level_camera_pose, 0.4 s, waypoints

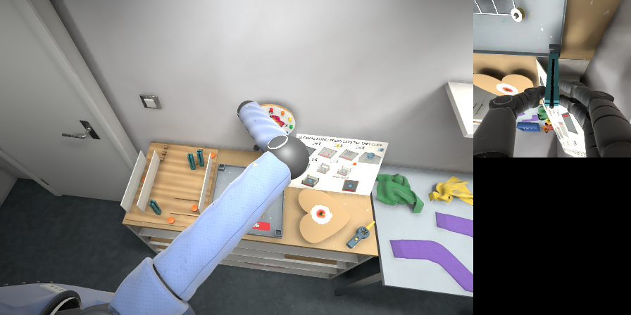R 226 1143 696, 55 83 -8, 14 0 99, 17, tips 0 -20 176, 15 20 177, -15 19 178. Base. Camera 1312, 0 85 53, 100 0 0
R557786424555583492514500599017t500500500i500500500m500500500 B500500500

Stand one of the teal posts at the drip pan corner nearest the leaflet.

R557789424555583492514500599003t500523490i500484494m500481493
